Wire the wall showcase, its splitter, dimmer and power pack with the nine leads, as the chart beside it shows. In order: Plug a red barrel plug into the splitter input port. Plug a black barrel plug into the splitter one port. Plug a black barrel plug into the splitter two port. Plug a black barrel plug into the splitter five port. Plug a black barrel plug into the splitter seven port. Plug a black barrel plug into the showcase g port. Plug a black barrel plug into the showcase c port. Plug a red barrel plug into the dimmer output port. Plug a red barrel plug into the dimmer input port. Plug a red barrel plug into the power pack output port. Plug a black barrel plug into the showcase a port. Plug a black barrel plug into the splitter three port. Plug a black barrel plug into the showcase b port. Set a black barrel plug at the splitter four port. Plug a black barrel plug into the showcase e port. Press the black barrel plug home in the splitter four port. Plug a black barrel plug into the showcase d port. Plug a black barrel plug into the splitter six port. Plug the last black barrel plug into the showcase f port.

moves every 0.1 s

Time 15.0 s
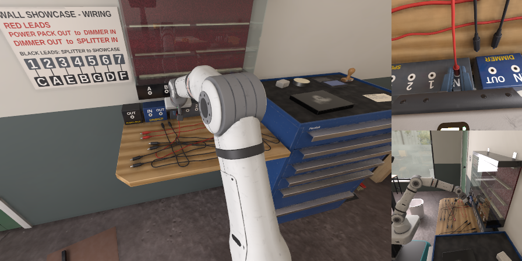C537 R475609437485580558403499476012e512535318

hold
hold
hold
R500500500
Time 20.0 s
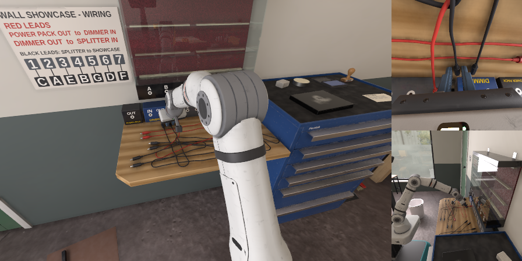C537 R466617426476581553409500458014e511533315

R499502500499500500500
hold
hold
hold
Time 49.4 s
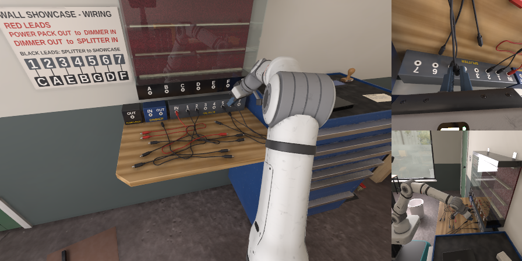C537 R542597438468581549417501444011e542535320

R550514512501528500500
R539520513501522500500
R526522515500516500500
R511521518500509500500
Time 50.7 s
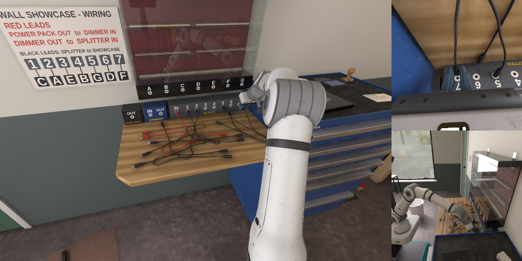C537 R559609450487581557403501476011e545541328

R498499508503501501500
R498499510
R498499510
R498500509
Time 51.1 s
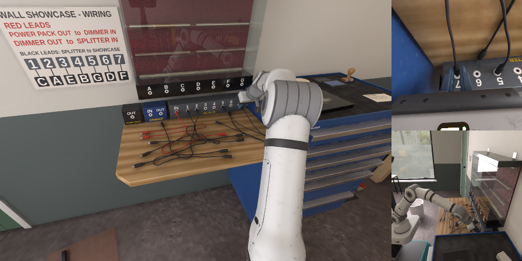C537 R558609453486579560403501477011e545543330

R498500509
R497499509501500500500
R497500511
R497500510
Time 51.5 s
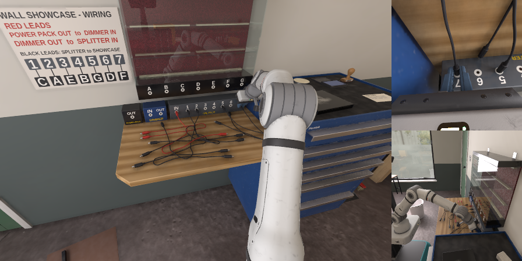C536 R558609456486580559403501477011e545545332

R498500509
hold
hold
R499500503
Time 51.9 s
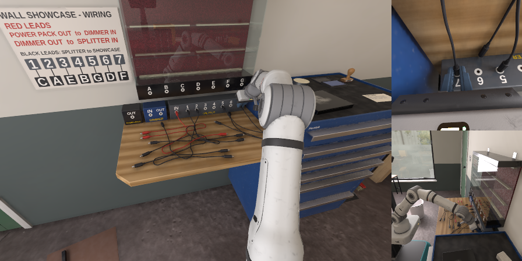C536 R557609457486580559403500477011e545545333

R500500499
hold
hold
hold
R500500499500500500512
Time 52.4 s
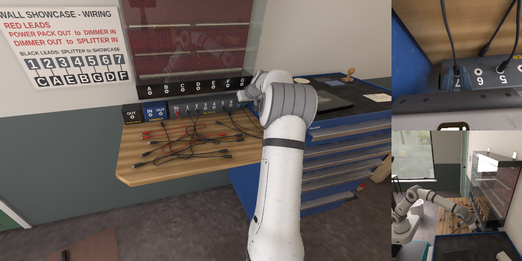C537 R558609456486579560403501477011e545544332

hold
hold
hold
hold
hold
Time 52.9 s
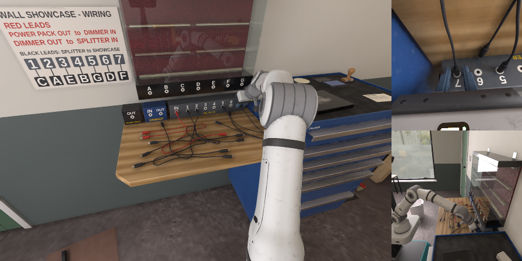C537 R558609456486579560403501477023e545544331

R501494496
R502488491
R504479483
R504473479
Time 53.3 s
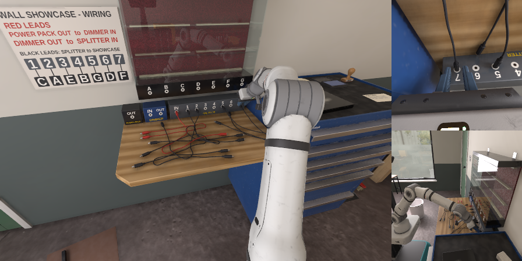C537 R559603451486579560403501477023e545541328

R500473482499501500500
R494477490499502500500
R484486498498505500500
R477494502498507500500
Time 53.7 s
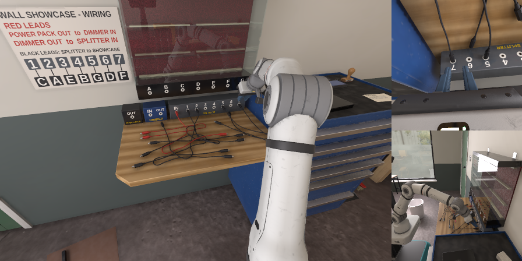C537 R555595448489580560402500482023e543537322

R472512504498509500500
R473527504498509500500
R478532503498508500500
R485526502499505499500
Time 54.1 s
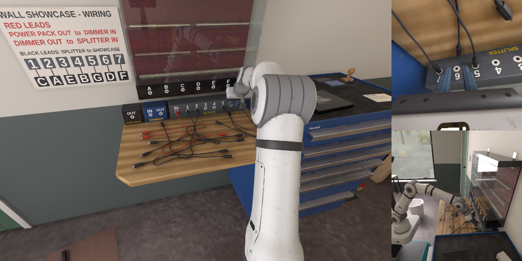C537 R546603449495581558400500492023e537538324

R492515501499503500500
R497507500
hold
hold
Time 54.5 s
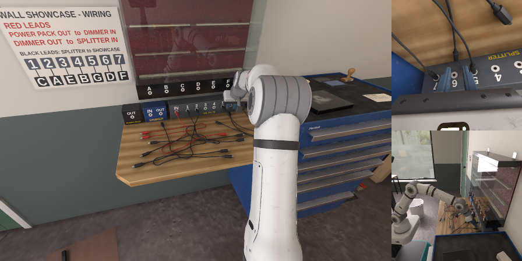C537 R544608450497582558400500495023e536538326

hold
R500503500500498500500
R500508501500496500500
R500516501500494500500
R499521501500494500500
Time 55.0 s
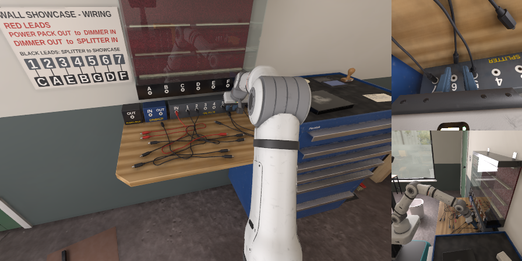C537 R544611450494582558400500490023e537539327

R499520500501496500500
R500515500
R500508500
R500505500
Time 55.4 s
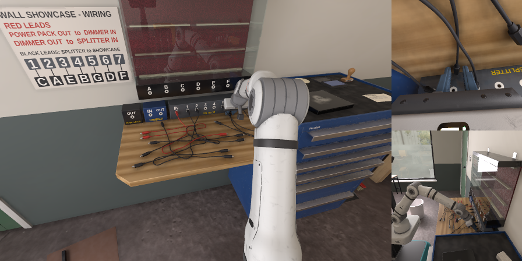C537 R543617450492581558401500487023e538541328

hold
hold
R500502499499500500477
hold
hold
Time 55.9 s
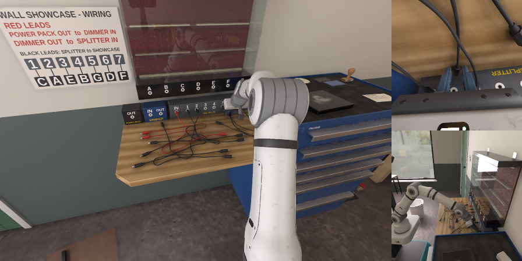C537 R544617450492581558401500487021e538541328

hold
R498501500
hold
hold
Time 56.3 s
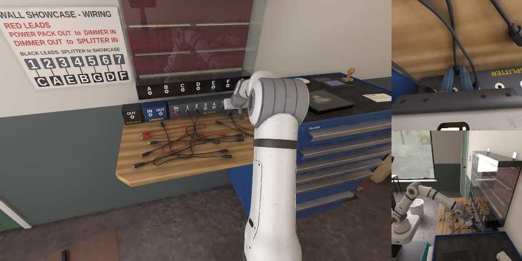C537 R544617450493581558401500487012e537541328

hold
R499495500
R499487500
R500472500500499500500
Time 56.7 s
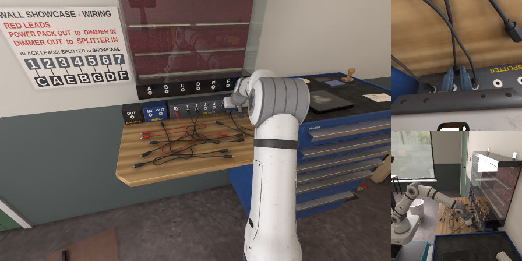C537 R543614450492581557401500487012e537540328

R502459499
R507451496501498500500
R513450493502496500500
R524456486502495500500
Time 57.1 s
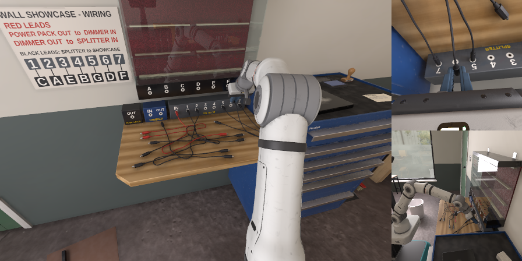C537 R546598449491581558401500483012e538537323

R533464481501496500500
R533468481501496501500
R526471486501496501500
R515478497
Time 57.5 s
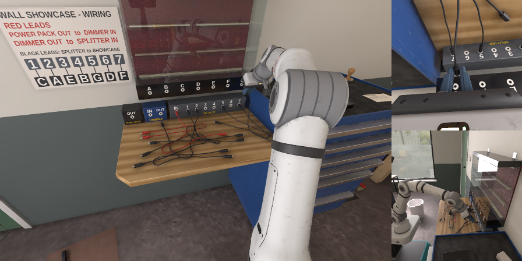C537 R559583441486579559403500477012e543533317

R507486509
R500495519
R497500523
R496501517501499500500
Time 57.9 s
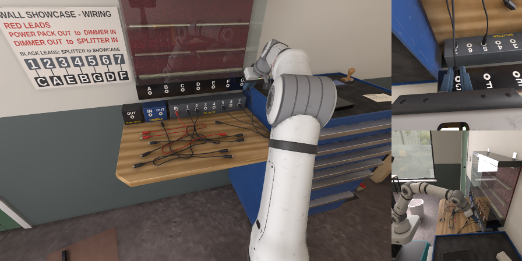C537 R559581448486580559403500477012e544537322

R498500508
R500498501
R500499500
hold
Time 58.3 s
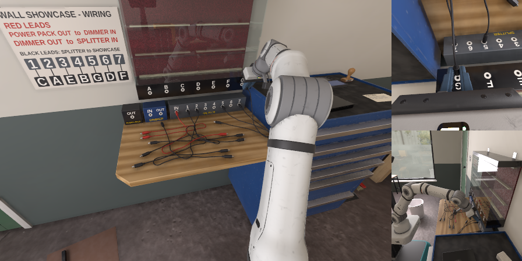C537 R558581449485579559403500476012e545538324

hold
hold
R499499504
R498499508
R498500510
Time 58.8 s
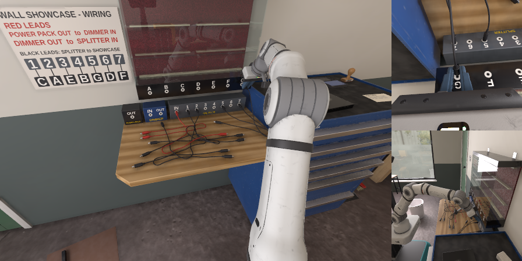C537 R558581451485579559403500476012e545539326

R498500510
R498499509
R498500509
R497499509
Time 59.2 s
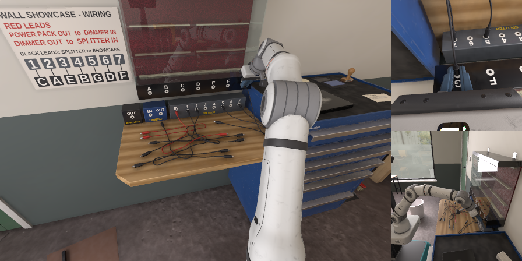C536 R557580455486580559403500476012e545542330

R497500511
R497500510
R497500509
hold
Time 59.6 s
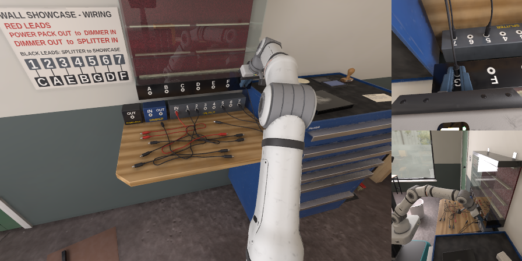C536 R557580456486580558403500476012e545545332

hold
R499500502
R500500499
R500500498
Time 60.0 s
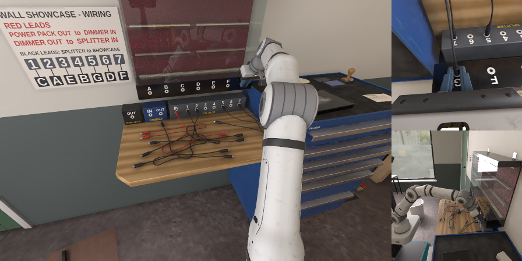C537 R557580456486579559403500476012e545544331

hold
hold
R500500498499500500511
hold
hold
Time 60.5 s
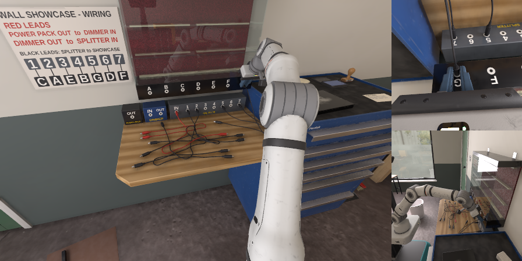C537 R557581456486579559403500476017e545543330

R500499499
hold
hold
hold
R501495496
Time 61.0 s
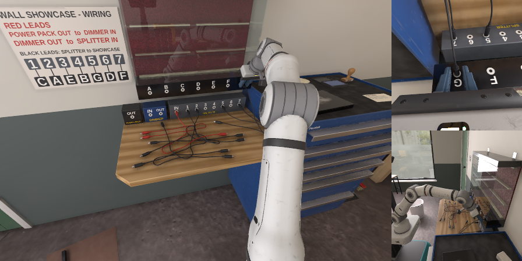C537 R557580455486579559403500476023e545543331

R502489491
R500481482
R495479477
R481486476500499499500
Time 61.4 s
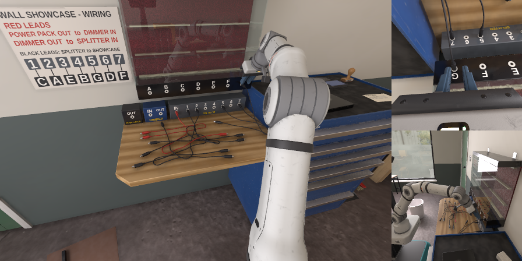C537 R556573448486579559403500476023e544539325

R467499480500498499500
R451512484499498500500
R443519486499497500500
R438521486499497500500
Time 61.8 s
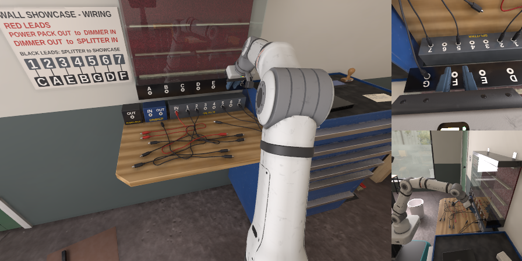C537 R536579442484580558404501473023e537532316

R437521485499497500500
R437519485499497500500
R436517485500497500500
R436516486500497500500
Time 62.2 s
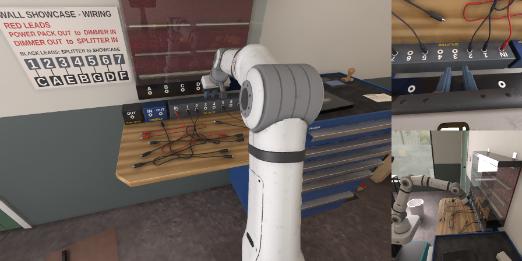C537 R513585437482580557405501470023e528529311

R435514485499497500500
R435513486499497500500
R435513486499497500500
R436514486500497500500
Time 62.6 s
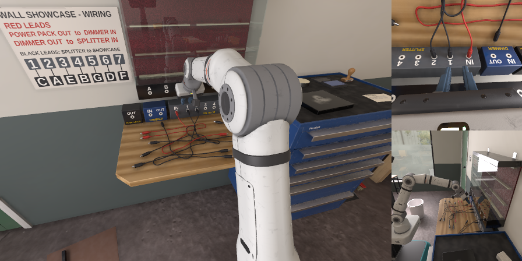C537 R483592431480581556406501466023e520529309

R438517486499497500500
R443523487499497500500
R451529488499497501500
R465530491500497501500
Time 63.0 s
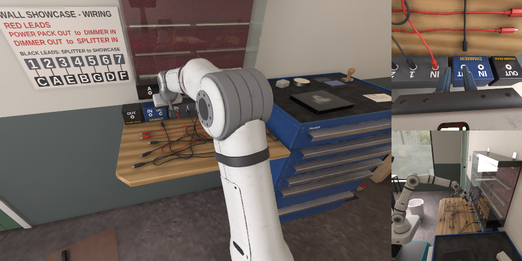C537 R463600426479581554407500463023e511531311

R478525495500497500500
R490515498
R496508499
hold
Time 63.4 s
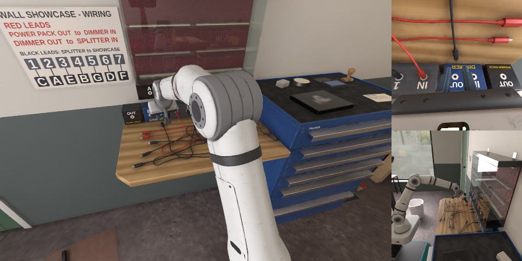C537 R457608425477581553408500460023e508533313

hold
hold
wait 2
R500504500
R500509500
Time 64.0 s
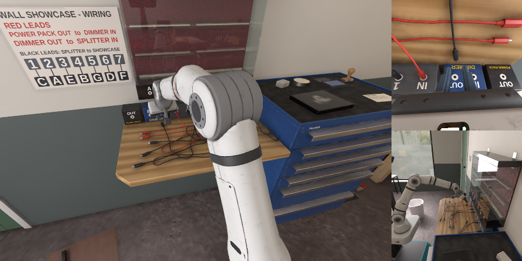C537 R457608425477581553408500460023e508533313

R501516500500499500500
R501520500500498500500
R501520500
R500515500
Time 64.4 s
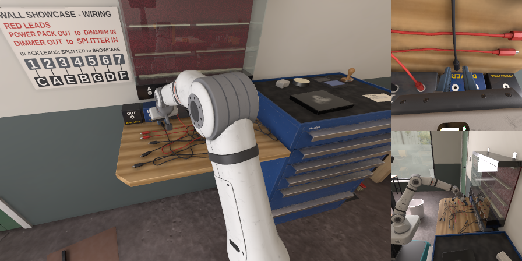C537 R457614425476581553409500459023e508534315

R500508500
R500504500
hold
hold
R500501500500500500477
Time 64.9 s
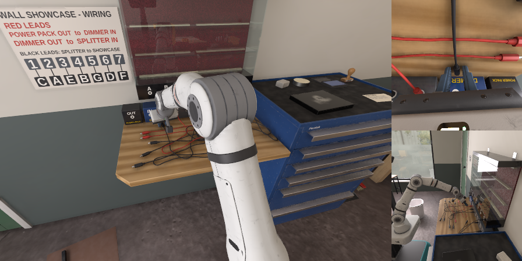C537 R457617425476581553409500459023e507535315

hold
hold
hold
hold
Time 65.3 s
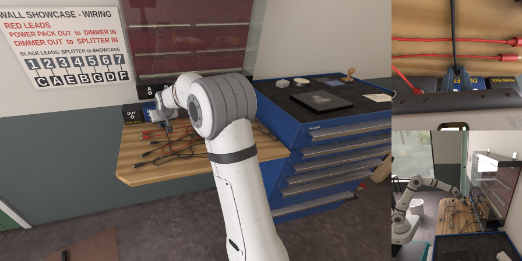C537 R457617425476581553409500458012e507535315

hold
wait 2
R500494500
R500485500
R500469500500501500500
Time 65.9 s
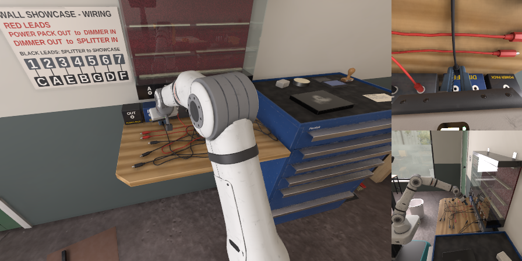C537 R457614425476581553409500459012e508534315

R502457500500502500500
R510451499501504501500
R521454499501506501500
R539461497501507501500
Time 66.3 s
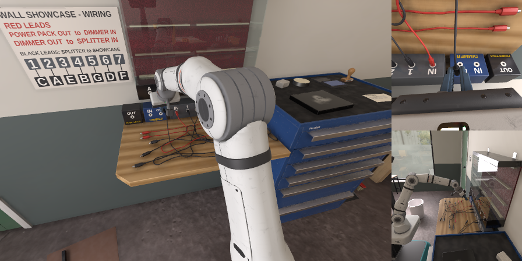C537 R463595425479581555407500464012e511531309

R552467497501508500500
R554470496502508500500
R546471497501507500500
R531476504501505500500
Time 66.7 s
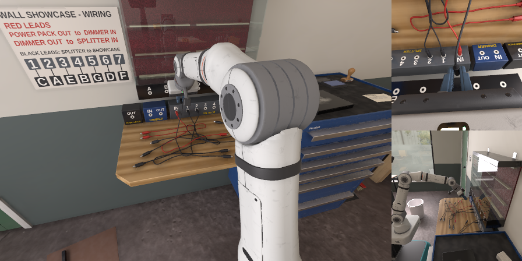C537 R481585423483580558404500473012e519526301

R519483512500503500500
R506493520500502499500
R499499524
R496501519
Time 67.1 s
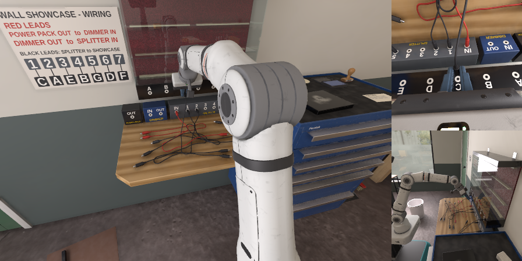C537 R486581431486580559403500476012e519528306

R498500510
hold
hold
hold
hold
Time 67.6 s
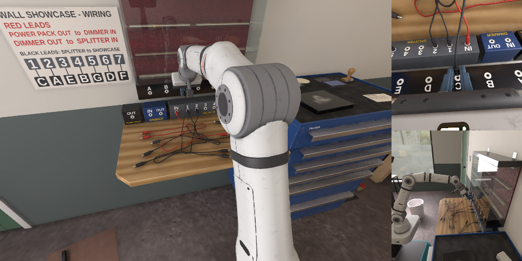C537 R485581432486580559403500476012e519529308

hold
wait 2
R499500504
R498500508
R497500510
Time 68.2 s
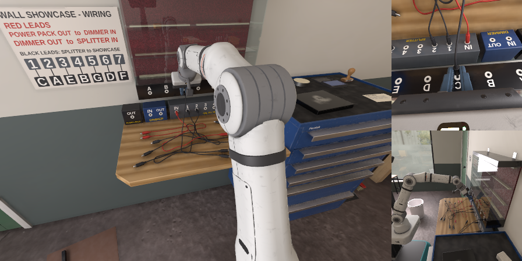C537 R485581434486580559403500476012e518529309

R498499509
R498499509
R498500510
R497500510
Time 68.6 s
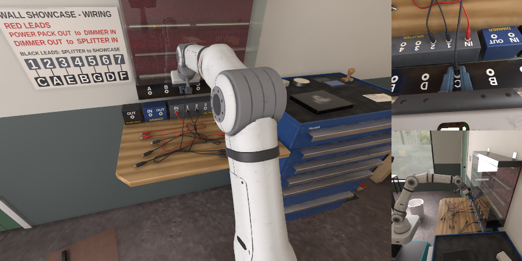C536 R484580437486580559403501476012e517531313

R497500510501500501500
R497500510
hold
hold
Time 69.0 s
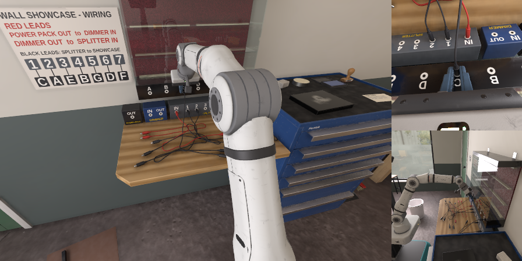C536 R484580439486580558403500476012e517533316

hold
R499500502
R500500499
hold
hold
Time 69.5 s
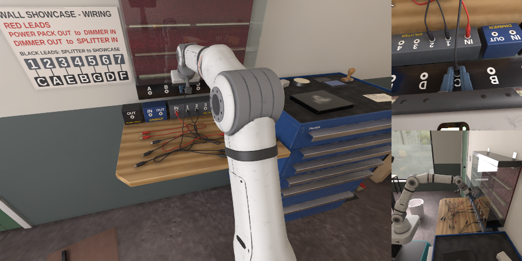C537 R484580439485579559403500476012e517532314

R500500499500500500511
hold
hold
R500499499
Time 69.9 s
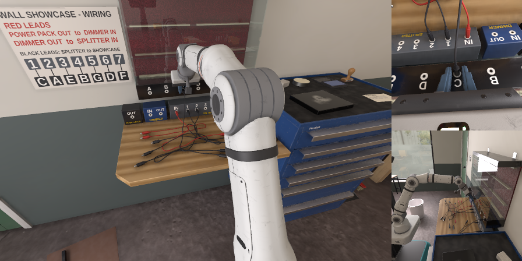C537 R484581439486579559403500476023e517532314

hold
hold
hold
R501495496
R502489491
